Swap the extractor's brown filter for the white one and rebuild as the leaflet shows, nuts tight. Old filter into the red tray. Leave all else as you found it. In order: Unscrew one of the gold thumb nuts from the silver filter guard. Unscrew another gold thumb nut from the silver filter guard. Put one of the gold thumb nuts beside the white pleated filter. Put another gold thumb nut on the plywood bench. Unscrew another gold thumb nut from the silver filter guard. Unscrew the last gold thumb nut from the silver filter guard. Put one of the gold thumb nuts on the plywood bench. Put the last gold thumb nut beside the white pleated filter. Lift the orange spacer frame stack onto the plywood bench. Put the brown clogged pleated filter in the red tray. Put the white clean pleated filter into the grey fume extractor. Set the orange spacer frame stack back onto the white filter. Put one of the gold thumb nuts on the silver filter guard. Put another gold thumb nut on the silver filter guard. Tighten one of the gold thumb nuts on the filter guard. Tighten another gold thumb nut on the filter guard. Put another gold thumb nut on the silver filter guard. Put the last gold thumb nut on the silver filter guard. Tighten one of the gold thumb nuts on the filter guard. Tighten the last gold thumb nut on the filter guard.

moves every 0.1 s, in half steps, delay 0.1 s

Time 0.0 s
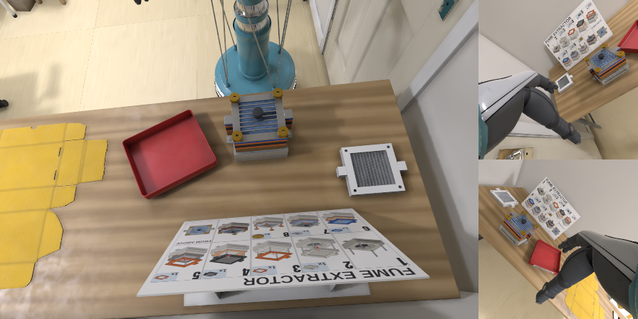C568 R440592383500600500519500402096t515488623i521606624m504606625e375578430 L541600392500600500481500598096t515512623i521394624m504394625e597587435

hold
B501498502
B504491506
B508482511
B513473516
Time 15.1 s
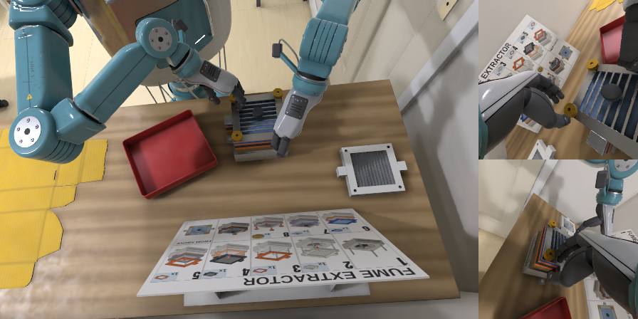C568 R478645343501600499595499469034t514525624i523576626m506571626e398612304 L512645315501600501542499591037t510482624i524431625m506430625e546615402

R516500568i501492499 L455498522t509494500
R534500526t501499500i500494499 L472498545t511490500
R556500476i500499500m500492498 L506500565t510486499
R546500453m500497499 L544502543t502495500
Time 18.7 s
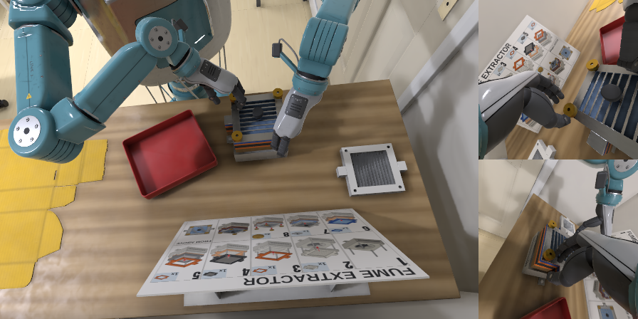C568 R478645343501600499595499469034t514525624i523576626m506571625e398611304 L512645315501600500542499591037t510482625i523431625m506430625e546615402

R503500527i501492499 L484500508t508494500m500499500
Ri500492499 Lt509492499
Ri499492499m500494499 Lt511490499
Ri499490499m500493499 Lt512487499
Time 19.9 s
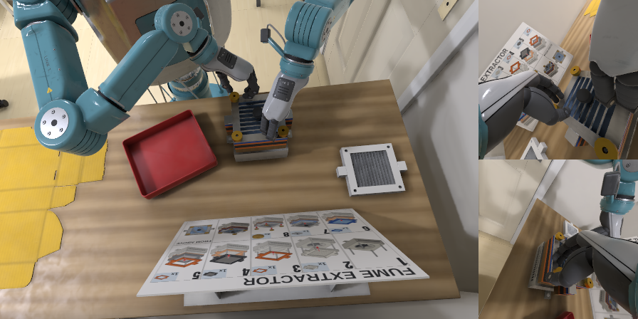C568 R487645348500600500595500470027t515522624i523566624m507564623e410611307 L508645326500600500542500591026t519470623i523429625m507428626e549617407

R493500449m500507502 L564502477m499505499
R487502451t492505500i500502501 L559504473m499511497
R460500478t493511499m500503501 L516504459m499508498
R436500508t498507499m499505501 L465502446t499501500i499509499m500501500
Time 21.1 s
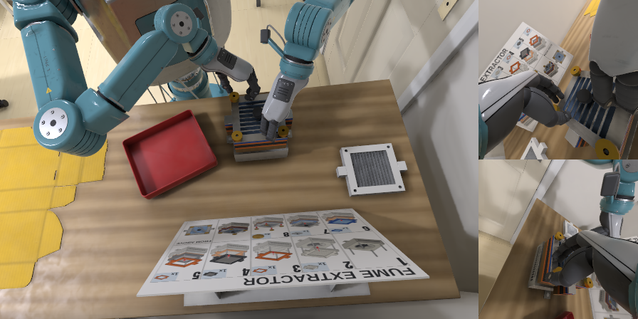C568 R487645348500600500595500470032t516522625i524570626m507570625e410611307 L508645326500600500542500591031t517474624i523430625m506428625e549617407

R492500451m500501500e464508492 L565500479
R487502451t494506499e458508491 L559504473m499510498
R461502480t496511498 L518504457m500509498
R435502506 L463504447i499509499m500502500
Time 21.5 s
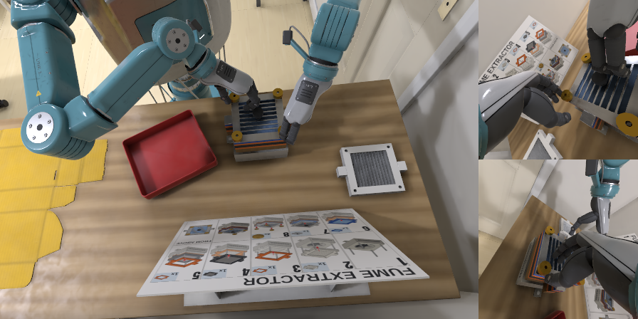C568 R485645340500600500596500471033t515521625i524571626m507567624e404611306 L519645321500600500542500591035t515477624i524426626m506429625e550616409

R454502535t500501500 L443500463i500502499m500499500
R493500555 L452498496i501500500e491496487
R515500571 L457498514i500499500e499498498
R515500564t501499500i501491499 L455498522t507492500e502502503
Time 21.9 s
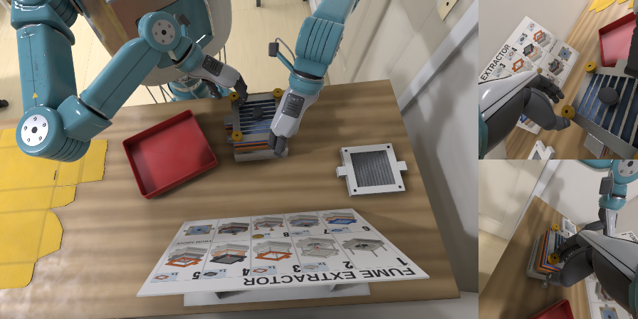C568 R480645347501600499595499470037t514524624i524577626m506574626e401612305 L510645316500600500542499591040t509485624i524430625m506430625e546615402

R534502516 L477500546t507488500
R558502467i500499500m499493499 L517502563t504490499
R545500452m500498500 L548502540t500498500
R507498462500502500500i500501500 L549500499501504502500t499501500
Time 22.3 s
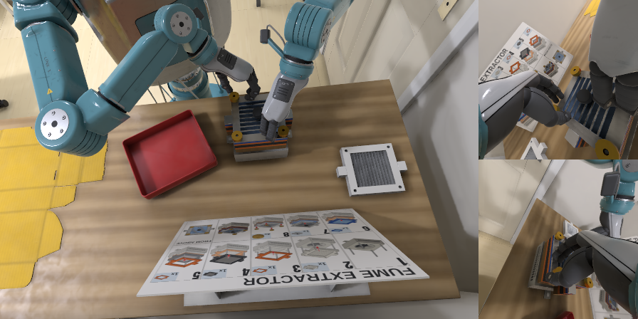C568 R487645348500600500595500470033t516522624i524570625m506570625e410612307 L508645326500600500542500591031t517475624i523430625m507428625e549616407

R474500479499518498500m500501500 L526502471502516499500t498502500
R469502496499528498500t494505500 L504504466502526499500t499502500m499510498
R481502508500520500500t496506499 L494502480500520500500m499508499
R492500505500508500500 L495498492m500502500
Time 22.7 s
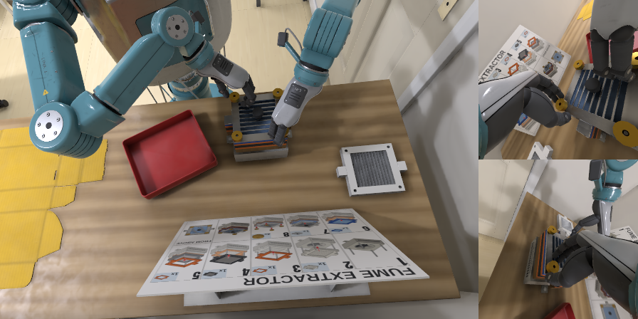C568 R483645345500600500591500459033t515522625i524571625m506571625e407611306 L512645321500600500553500585033t515477624i524429625m506429625e549616406

Rt501500500 Lm500499500
Rt501499500
Ri500499500m500499500 Li500499500m500500501
Rt500504500i500495500m500495500 Lt500495500i500504500m500504500
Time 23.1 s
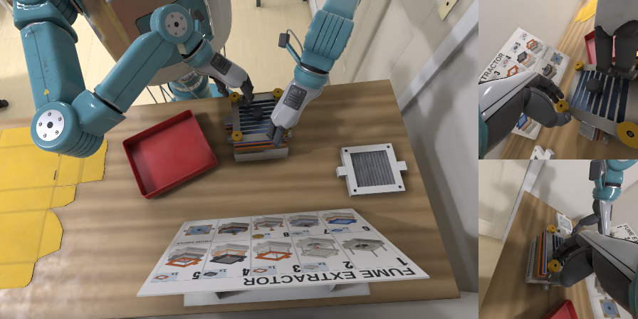C568 R483645346500600500590500457033t515523624i524571625m506571625e408612307 L512645320500600500554500584033t515477624i524429625m506430625e548615405

Lm500505500
Rt500504500i500495500m500495500 Lm500505500
Rt500504500i500495500m500495500 Lt500496500i500504500m500505500
Ri500495500m500495500 Lt500496500i500504500m500505500
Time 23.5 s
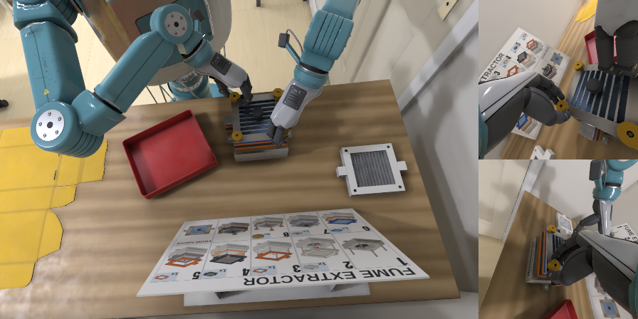C568 R483645346500600500590500457023t515527624i524565625m506565625e408611307 L512645320500600500554500584024t516473624i524433625m506435625e548615405

Rt500499500i500494500m500497500 Lt500501500i500504500m500501500
Rt500501500i499499500 Li500504501
Rt501509498i499497499m500496498 Li500504500
R498500501t501516496i499495498m500494497 Lt500495499i500501499m500503499
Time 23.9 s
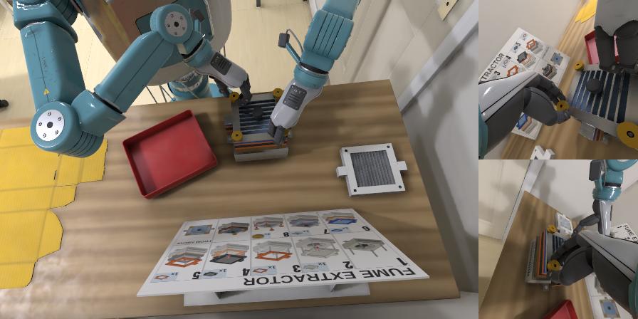C568 R483645346500600500590500457020t515527624i524562626m506563626e408611307 L511645320500600500554500584022t516473624i524437626m506436626e548615405

Rt501514496 Lt500489498i499503498m500506498
Ri499493498m500493498 Lt500490498m500505498
Rm500492497 Lt500490498i499504499m500505498
R500498500500490500500t501513497 L500500500500492500500t500489497i499505498m500506497
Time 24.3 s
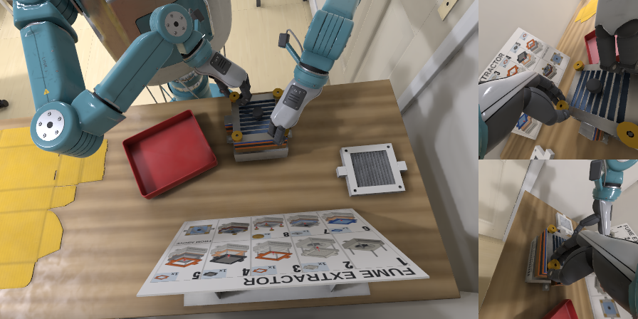C568 R483645346500600500590500457017t515530624i524562626m507563626e408611307 L512645320500600500554500584019t516471624i523438625m507437625e548615405

R500498500500476500500m499492497 L500498500500476500500t501488496m499507497
R500498500500466500500 L500498500500466500500t501488497
R500498500500464500500t501514496 L500498500500462500500
R500498500500462500500t501515496i498492498 L500498500500462500500
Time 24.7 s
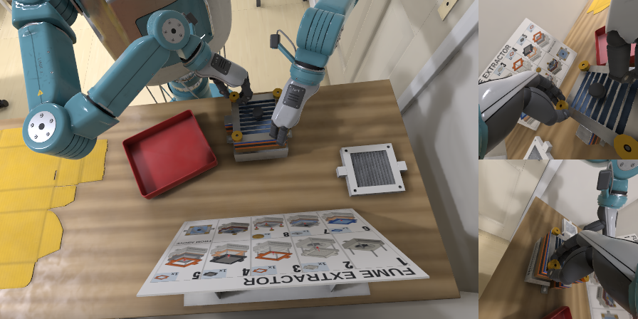C568 R483645346500600500597500474017t515530624i524562626m506562626e404611306 L512645320500600500539500592018t516470624i523438625m506438625e548615406

R500496500500462500500 L500496500500462500500t500488497
R500496500502462499500 L500496500500464500500
R500496500502464499500t501515495i499492497m500491496 L500494500500464500500e499492496
R500486500500472500500t501516495 L500486500500472500500i500505499
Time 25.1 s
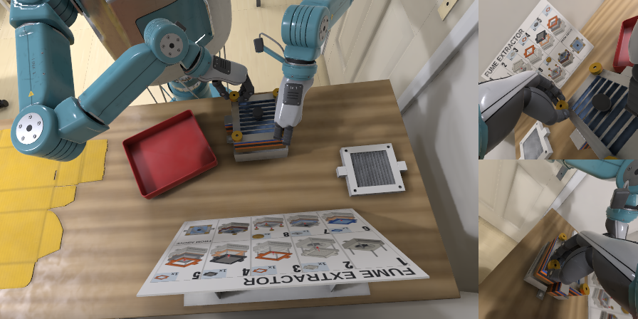C568 R483644346500600500600500501017t515530624i524562626m506562626e400610305 L512644320500600500513500599018t516470624i523438625m506438625e549615406

R502470499 L501474502
R519458504500502500500 L520470506500502500500
R548456512500512500500 L547474510500514500500
R577466519500518500500 L574490514500522500500
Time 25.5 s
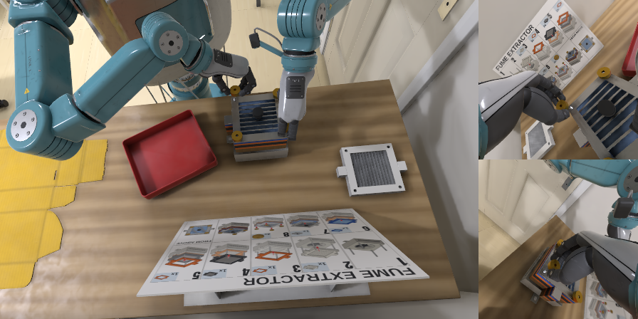C568 R485638346500600500600500508017t515530624i524561625m506562625e401607304 L514639321500600500506500600018t516470624i524438625m506438625e549613406

R596482523500524500500t501517494i498492497 L586504518500528500500
R603502526500526500500 L591516519500528500500t500487496i499506498m500508497
R606516527499526498500t502518494i498491497 L594524520500528500500t500485495
R603528526499526498500 L593534518500528500500t500483495i498507498m500509497
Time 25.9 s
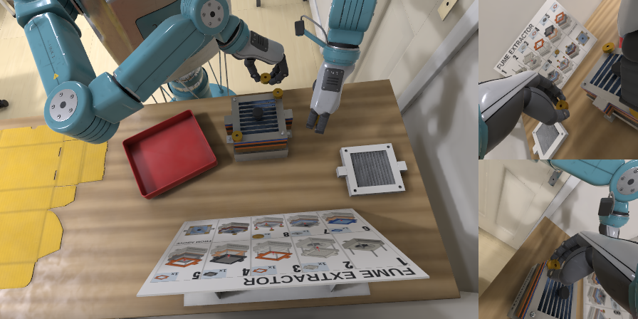C568 R505635351500600500600501491017t515530624i524561625m506562625e420603310 L532640325500600500525500597018t515470624i524438625m506438625e554612414

R599538524499526498500 L590540518500528500500m500509496
R593548523499524498500 L589546519499528498500t501484495m500510496
R590558520499522498500 L584550519499528498500
R581572519499520498500 L577558516501524497500
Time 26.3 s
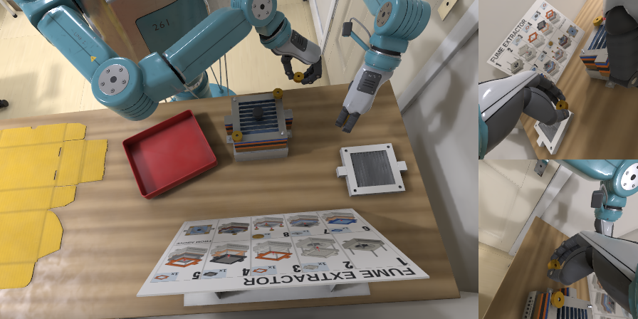C568 R525643356499600500597501474017t515530624i524561625m506562625e438604322 L551649329500600500543500590017t515470624i523438625m506437625e555615418

R569584517499518498500 L568566513502522499500
R552590514499514498500 L554570510500518500500
R534594509501510497500 L542570509499514498500
R519584504 L528564506501508497500
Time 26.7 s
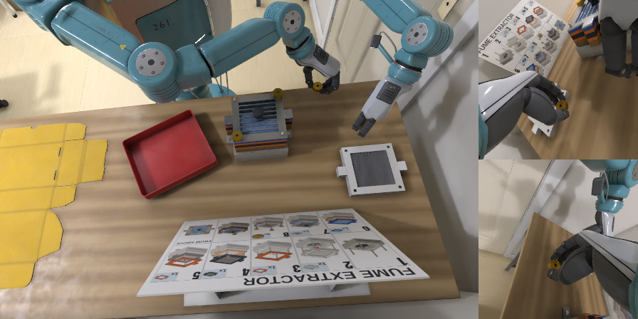C568 R538660360499600500593501463017t515530624i524561625m506562625e448610336 L564663332499600500556501583017t515470624i523438625m506437625e553618415

R507566500 L513552501
R502544499 L504536499
R500530500 L500524500t501489497i500505499m500507497
R500516500 L500514500
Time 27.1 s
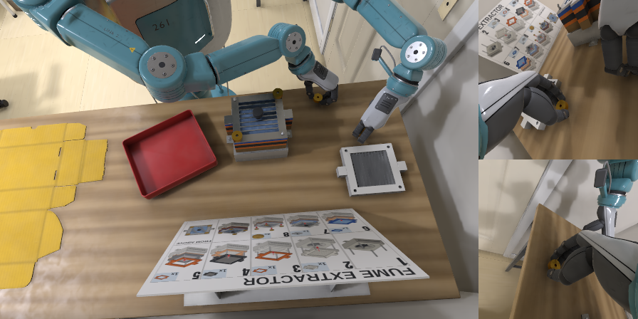C568 R540673360500600500592500462017t515530624i524561625m506562625e449617340 L567673332500600500558500582017t515470624i523438625m506437625e550621412

hold
hold
Rt502517495i498492497 Lt500489497
R500502500t501508498i499496499m500496498 Lt500495499i499502499m500503499
Rt500499500i501500500m500501500 Lt501500500i500499500m500499500
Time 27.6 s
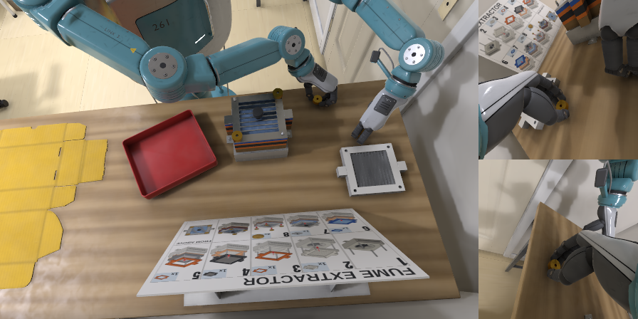C568 R540674360500600500592500462017t515530624i524561625m506562625e449618341 L566674332500600500558500582018t515470624i524438625m506437625e550622412

Ri500501500 Lt500501500
Rt500499500i500502500m500502500 Lt500501500i500498500m500498500
Rt500499500i500502500m500502500 Lt500502500i500498500m500498500
R500500500t500497500i500503500m500503500 Lt500503500i500496500m500497500
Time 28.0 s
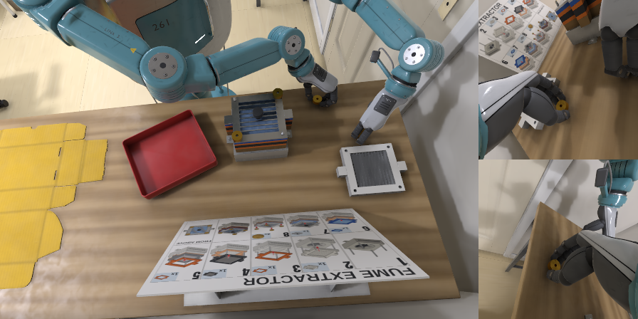C568 R540674360500600500592500462021t515528624i524563625m506564625e449618341 L566674332500600500558500582021t515472624i524437625m506436625e550622412

Rt500491500i500509500m500509500 Lt500508500i500491500m500492500
Rt500492500 Lt500506500
Rt500496500
hold
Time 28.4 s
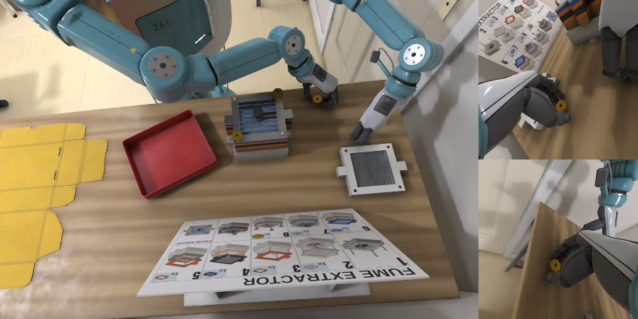C568 R540674360500600500592500462035t515521624i524571625m506572625e449618341 L566674332500600500558500582035t515478624i524428625m506429625e550622412

hold
hold
R500486500 L500488500
R499466498 L500470500e509482506
R494438494 L492448503500498500500
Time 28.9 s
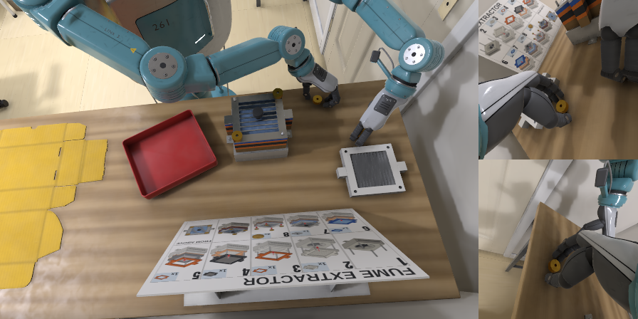C568 R540673360500600500592500462038t515520624i524573625m506574625e449617341 L566673332500600500558500582038t515479624i524427625m506427625e550622412

R486414490 L480430506500494500500
R475404483500502500500 L465422508500486500500
R460404471e474436450 L451422513498480501500
R445412459501504502500e461438440 L438428519498476501500
